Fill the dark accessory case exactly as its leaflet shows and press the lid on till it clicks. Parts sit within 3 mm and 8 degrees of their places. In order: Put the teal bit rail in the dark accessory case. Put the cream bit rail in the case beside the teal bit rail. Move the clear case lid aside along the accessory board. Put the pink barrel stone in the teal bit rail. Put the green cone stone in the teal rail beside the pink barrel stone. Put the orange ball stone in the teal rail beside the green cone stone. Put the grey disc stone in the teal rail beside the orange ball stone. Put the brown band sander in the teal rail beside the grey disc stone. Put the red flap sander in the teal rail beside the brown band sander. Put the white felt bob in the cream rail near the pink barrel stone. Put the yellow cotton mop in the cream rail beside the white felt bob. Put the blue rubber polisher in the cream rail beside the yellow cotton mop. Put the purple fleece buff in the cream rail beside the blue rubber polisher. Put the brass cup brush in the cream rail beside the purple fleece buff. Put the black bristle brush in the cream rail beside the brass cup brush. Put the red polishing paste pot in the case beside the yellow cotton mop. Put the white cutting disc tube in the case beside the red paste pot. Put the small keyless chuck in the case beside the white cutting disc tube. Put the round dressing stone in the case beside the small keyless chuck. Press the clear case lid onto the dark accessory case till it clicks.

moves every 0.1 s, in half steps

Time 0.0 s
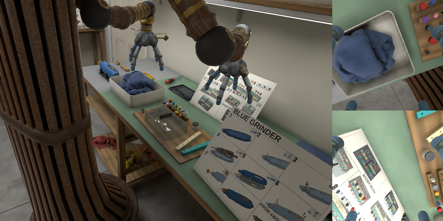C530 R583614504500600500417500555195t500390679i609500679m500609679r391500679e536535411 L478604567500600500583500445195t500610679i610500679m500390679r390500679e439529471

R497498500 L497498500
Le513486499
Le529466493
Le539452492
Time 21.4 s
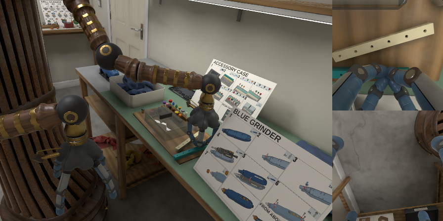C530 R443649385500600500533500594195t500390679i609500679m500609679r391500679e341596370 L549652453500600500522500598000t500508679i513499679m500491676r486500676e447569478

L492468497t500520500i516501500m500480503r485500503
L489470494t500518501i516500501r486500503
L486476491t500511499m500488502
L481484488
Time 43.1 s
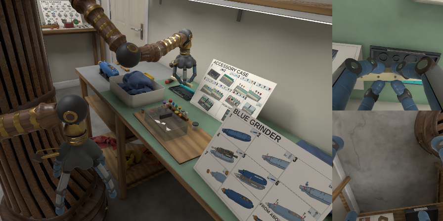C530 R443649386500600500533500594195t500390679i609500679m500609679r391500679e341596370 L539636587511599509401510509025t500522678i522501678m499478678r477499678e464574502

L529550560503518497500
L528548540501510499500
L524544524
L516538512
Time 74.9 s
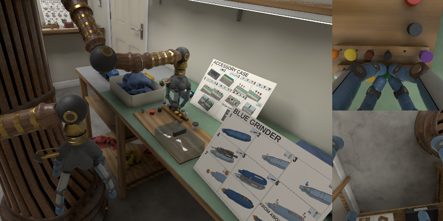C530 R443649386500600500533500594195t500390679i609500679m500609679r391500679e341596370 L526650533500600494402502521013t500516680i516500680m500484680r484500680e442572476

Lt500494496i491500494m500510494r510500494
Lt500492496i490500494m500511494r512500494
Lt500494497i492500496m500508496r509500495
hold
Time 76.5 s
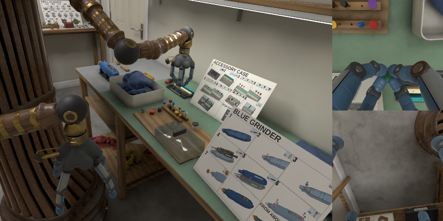C530 R443649386500600500533500594195t500390679i609500679m500609679r391500679e341596370 L531631569499600495402500520010t500515678i515500678m500485678r485500679e463567492

L514492603i492500496m500508496e549496566
L514494603503498497500i493500496e544496570
L514500603t500494497i492500496r509500495e542496573
L514504603504498499500t500493497i491500495m500509495r510500494e539496576
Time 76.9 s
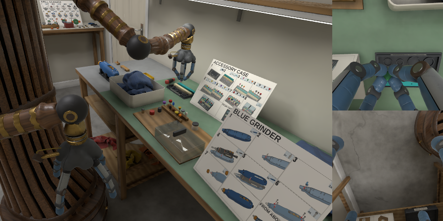C530 R443649386500600500533500594195t500390679i609500679m500609679r391500679e341596370 L535630591499600496402500519010t500515678i515500678m500485678r485500679e473566508

L514508603i490500494m500511494r512500493e537494577
L515512600t500492496i489500494e533494578
L513518596503500497500e527496581
L511524587e520498573
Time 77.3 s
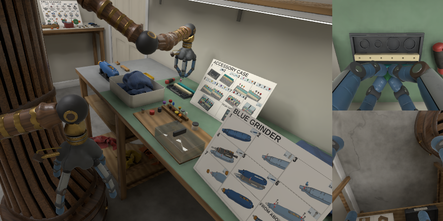C530 R443649386500600500533500594195t500390679i609500679m500609679r391500679e341596370 L539634613499600498402500519010t500515678i515500678m500485678r485500679e481564526

L510530574e514500566
L507534556e507504553
L505536538
L502536520
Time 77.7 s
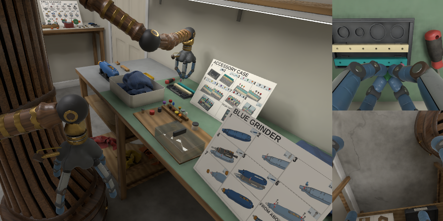C530 R443649386500600500533500594195t500390679i609500679m500609679r391500679e341596370 L540642625500600498402500519010t500515678i515500678m500485678r485500679e483565539

L500528508
L499514501501498499500t500494497i491500496m499510495r510500495
Lt500495497i493500496m499508496r508500496
hold
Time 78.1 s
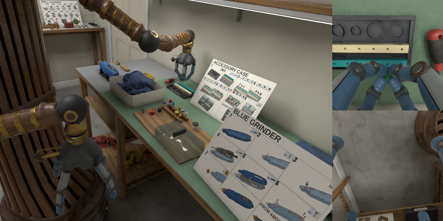C530 R443649386500600500533500594195t500390679i609500679m500609679r391500679e341596370 L541645625500600499402500518010t500515678i515500678m500485679r485500679e482566540

hold
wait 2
L497498497
hold
hold
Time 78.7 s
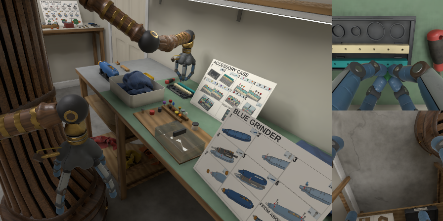C530 R443649386500600500533500594195t500390679i609500679m500609679r391500679e341596370 L541645625500600499402500518010t500515678i515500678m500485679r485500679e482566540

hold
L497500500
L500504500499500499500
L500508500
L497508500
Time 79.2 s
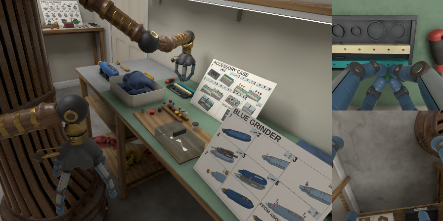C530 R443649386500600500533500594195t500390679i609500679m500609679r391500679e341596370 L541646625501600498402501518010t500515678i515500678m500485679r485500679e482567540

L497508500
L499508499
L497508500
L497508500
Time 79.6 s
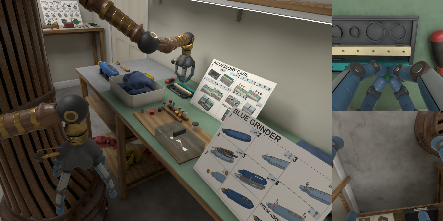C530 R443649386500600500533500594195t500390679i609500679m500609679r391500679e341596370 L541649625500600498402501518010t500515678i515500678m500485679r485500679e482568541

L499508501
L499506501
L497506500
L499508499
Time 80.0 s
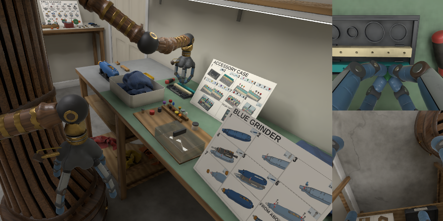C530 R443649386500600500533500594195t500390679i609500679m500609679r391500679e341596370 L541651625501600498402501518010t500515678i515500678m500485679r485500679e481568541

L499506499
hold
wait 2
Lt500497499i497500499m500504498r505500498
Lt500499500i499500500m500501500r501500500
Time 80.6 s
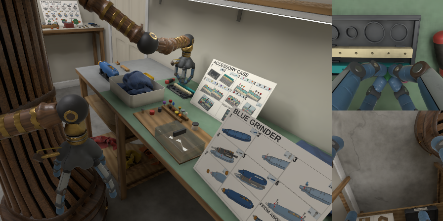C530 R443649386500600500533500594195t500390679i609500679m500609679r391500679e341596370 L541651625501600498402501518011t500515678i515500678m500485679r485500679e481569541

Lt500501500i501500500m500499500r499500500
Lt500502499i501500499m500498499r498500499
Lt500502499i502500499m500498499r498500499
Lt500502500i502500500m500498500r498500500
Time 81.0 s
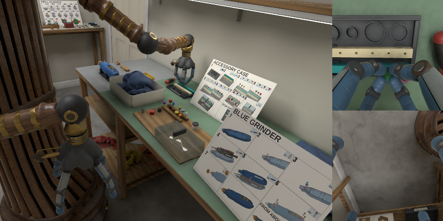C530 R443649386500600500533500594195t500390679i609500679m500609679r391500679e341596370 L541651625501600498402501518015t500517678i517500678m500483678r483500679e481569541

Li502500500
Lm500498500r498500500
L497494500t500504500i503500500m500496500r496500500
L497490500i503500501r496500500
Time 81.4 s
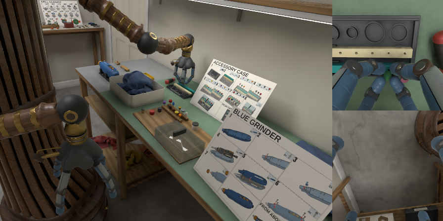C530 R443649386500600500533500594195t500390679i609500679m500609679r391500679e341596370 L541651625501600498402501518021t500521678i520500678m500480678r480500679e481569541

L499478499i503500501e507488493
L497464497e509484489
L497452484t500498500i497500499m500502499r504500499e505486476
L495446462t500495498i493500496m500507497r508500496e501488459
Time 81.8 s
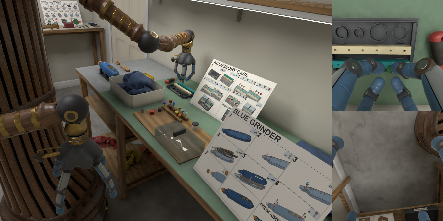C530 R443649386500600500533500594195t500390679i609500679m500609679r391500679e341596370 L540643622501600498402501518022t500521678i520500678m500479678r480500679e482566538

L492446437t500499500i498500499m500501500r502500499e495492437
L490454415t500501501i502500501m500498501r497500501e486498421
L488464400e478500412
L488470395501502501500m500498501e472502412
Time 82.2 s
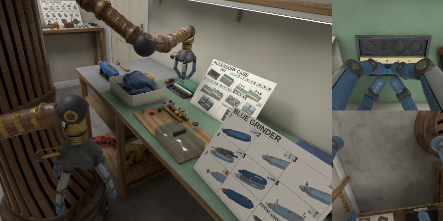C530 R443649386500600500533500594195t500390679i609500679m500609679r391500679e341596370 L539634603502600499402502518022t500521679i520500678m500479678r479500678e479566521

L489476392e466502415
L489482392e462502419
L489484392e460500423
L487486390499502501500e459498424
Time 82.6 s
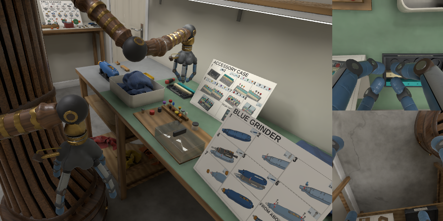C530 R443649386500600500533500594195t500390679i609500679m500609679r391500679e341596370 L536629579501600500402502519023t500521679i520500678m500479679r479500679e470567502

L489488389e457496428
L490490390e455494433
L489492392500502503500e454494437
L487496393e451494439
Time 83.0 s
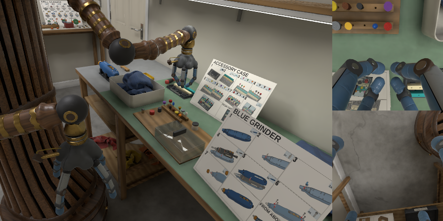C530 R443649386500600500533500594195t500390679i609500679m500609679r391500679e341596370 L534628558501600500402501520023t500521679i520500678m500479679r479500679e459566486

L489500392e449494444
L489502392e450492448
L490506393e450492451
L488510395499502501500e451494458
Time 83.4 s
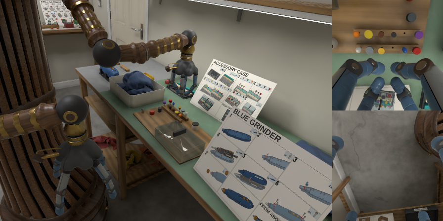C530 R443649386500600500533500594195t500390679i609500679m500609679r391500679e341596370 L531629530501600500402501521023t500521679i520500678m500479679r479500679e446565474

L488518400e454496464
L489524410e458496471
L493530426500500500500e467502481
L494538446e475506490
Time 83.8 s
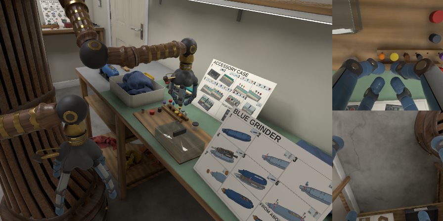C530 R443649386500600500533500594195t500390679i609500679m500609679r391500679e341596370 L530635511500600501402500521023t500521679i520500678m500479679r479500679e436565467

L496542469
L498536486
L499524496
L499510501
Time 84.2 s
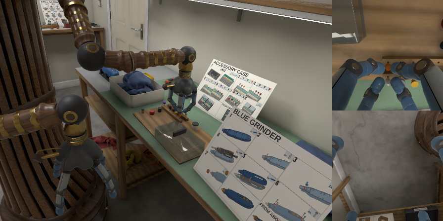C530 R443649386500600500533500594195t500390679i609500679m500609679r391500679e341596370 L529642508500600500402500521023t500521679i520500678m500479679r479500679e433567467

hold
hold
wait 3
L500500506
hold
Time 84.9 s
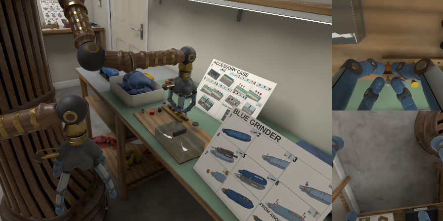C530 R443649386500600500533500594195t500390679i609500679m500609679r391500679e341596370 L529642508500600500402500521023t500521679i520500678m500479679r479500679e433567467

hold
hold
L499510501
L497520503
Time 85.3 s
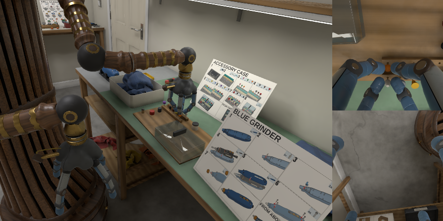C530 R443649386500600500533500594195t500390679i609500679m500609679r391500679e341596370 L529644508500600500402500521023t500521679i520500678m500479679r479500679e433568467

L497526503
L499526501
L500520503
L500514503
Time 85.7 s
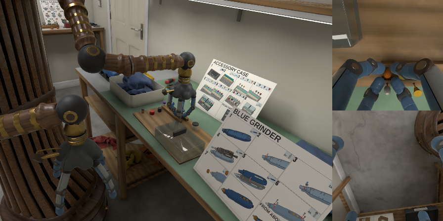C530 R443649386500600500533500594195t500390679i609500679m500609679r391500679e341596370 L529648508500600500402500521023t500521679i520500678m500479679r479500679e433570469

hold
hold
Lt500497500i498500500m500502500r502500500
Lt500495500i496500500m500505500r505500500
Lt500495500
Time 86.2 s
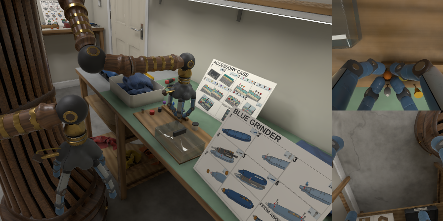C530 R443649386500600500533500594195t500390679i609500679m500609679r391500679e341596370 L529649508500600500402500521019t500519679i519500679m500480679r480500679e433570469

Lt500495500i496500500m500505500r505500500
Lt500495500i496500500m500505500r505500500
Lt500500499i498500501m500501500r505500500
Lt500497498i496500498m500505497r504500497
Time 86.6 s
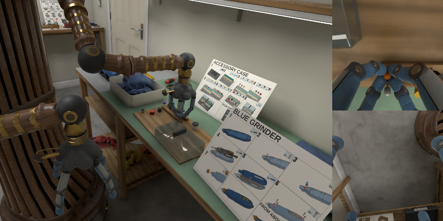C530 R443649386500600500533500594195t500390679i609500679m500609679r391500679e341596370 L529649508500600500402500521013t500515680i517500680m500483680r484500680e433570469

Lt500493496i492500495m500510494r508500494
Lt500491495i488500492m500513492r511500492
hold
Lr511500494
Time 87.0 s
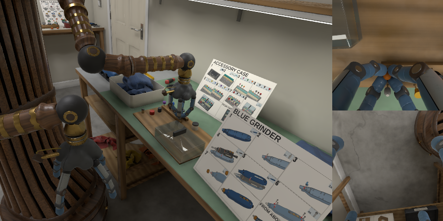C530 R443649386500600500533500594195t500390679i609500679m500609679r391500679e341596370 L529649508500600500402500521010t500514678i515500678m500484679r485500678e433570469

Lm500512494
hold
L499496501
L499480501e507488493
